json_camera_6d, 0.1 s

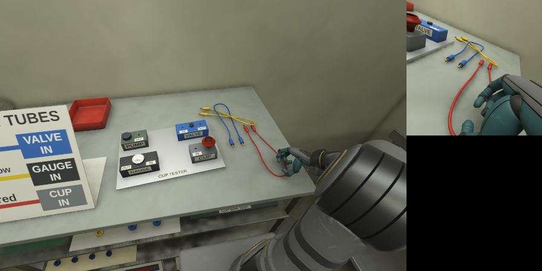R 254 104 639, -45 64 62, -19 -75 63, 13, tips 14 22 90, 14 58 91, 6 37 62. Base. Head -10 46. Camera 558, 0 -70 -72
{"arm": {"position": [0.254, 0.104, 0.639], "rotation": [-0.873, -0.165, -0.460, -0.191, -0.751, 0.632], "gripper": 0.013, "thumb": [0.014, 0.022, 0.090], "index": [0.014, 0.058, 0.091], "middle": [0.006, 0.037, 0.062]}, "base": [0.000, 0.000, 0.000], "head": [-0.176, 0.803]}

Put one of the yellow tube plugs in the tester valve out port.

{"arm": {"position": [0.237, 0.054, 0.663], "rotation": [-0.863, -0.183, -0.472, -0.189, -0.748, 0.636], "gripper": 0.014, "thumb": [0.014, 0.021, 0.090], "index": [0.014, 0.057, 0.091], "middle": [0.006, 0.037, 0.062]}, "base": [0.000, 0.000, 0.000], "head": [-0.174, 0.802]}
